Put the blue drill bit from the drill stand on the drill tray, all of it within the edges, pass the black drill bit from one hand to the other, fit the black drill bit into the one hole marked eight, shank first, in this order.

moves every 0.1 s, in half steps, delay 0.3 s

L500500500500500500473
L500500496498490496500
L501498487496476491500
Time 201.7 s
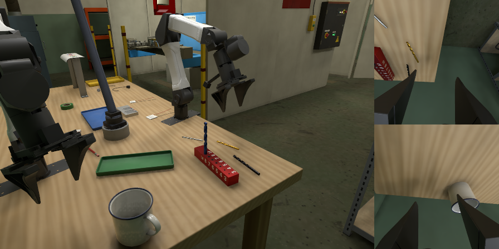C524 R434574340533593482556496583075 L540576450530589465589486543075

L490498469492466486500
L475498447486460480500
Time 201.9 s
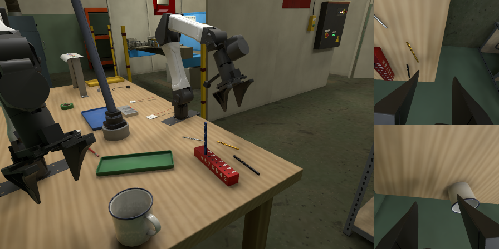C524 R434574340533593482556496583075 L540576450530589465589486543048

L455500422480460479500
L436502402473462478500
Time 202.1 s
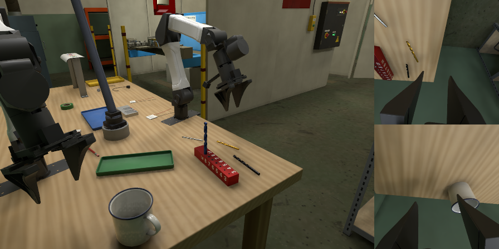C524 R434574340533593482556496583075 L539576449533588467587485547048

L423498385464464478500
L415496378455464477500
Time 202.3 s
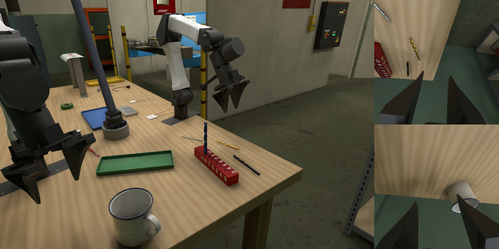C524 R434574340533593482556496583075 L536577444538586467584483551048

L411502381453466482500
L410506387452468487500
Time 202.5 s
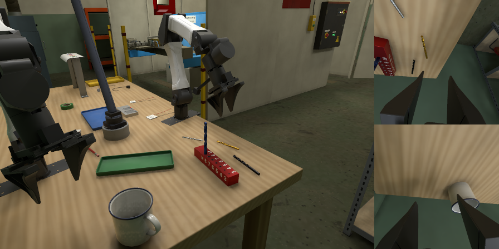C524 R434574340533593482556496583075 L527576434544581462581482556048

L415510399455474491500
L421512412457480494500
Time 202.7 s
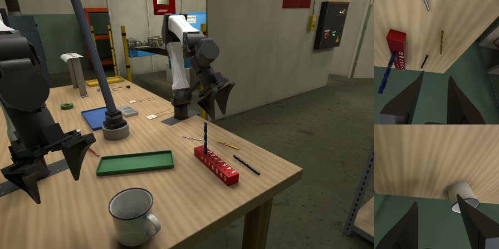C524 R434574340533593482556496583075 L521576428547577457579484559048

L434512433465484496500
L453514453474488497500
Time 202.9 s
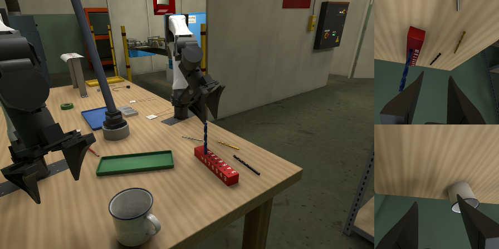C524 R434574340533593482556496583075 L514576420550572452577488563048

L474510469
L489510482
